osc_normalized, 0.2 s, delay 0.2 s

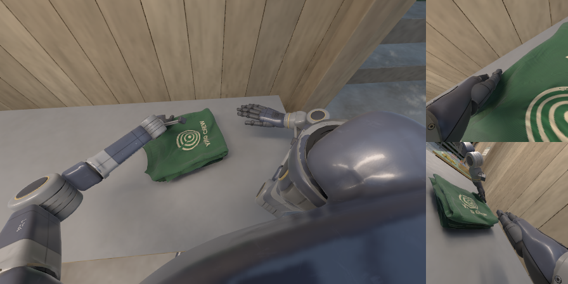R 382 -393 124, 36 24 -90, 74 51 44, 29, tips 56 104 74, 27 144 97, 5 153 102, -18 144 97, -40 123 85. L 595 -44 60, 6 -1 -100, -98 16 -6, 0, tips 64 -96 79, 23 -80 105, 5 -84 111, -13 -78 106, -32 -69 91. Base. Head -28 58. Camera 94 -34 688, 46 -25 -85, -47 -88 0

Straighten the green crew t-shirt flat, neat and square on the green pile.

[-0.033, 0.083, 0.021, 0.010, 0.156, -0.026, 0.39, 0.000, 0.000, 0.000, 0.000, 0.000, 0.000, 0.000, 0.000, 0.000, 0.000, 0.000, 0.000, 0.000, 0.000, 0.000, 0.025, 0.008, 0.017, 0.008, -0.020, -0.002, 0.99, 0.000, 0.000, 0.000, 0.000, 0.000, 0.000, 0.000, 0.000, 0.000, 0.000, 0.000, 0.000, 0.000, 0.000, 0.000, 0.000, 0.000, 0.000, 0.000, 0.000]
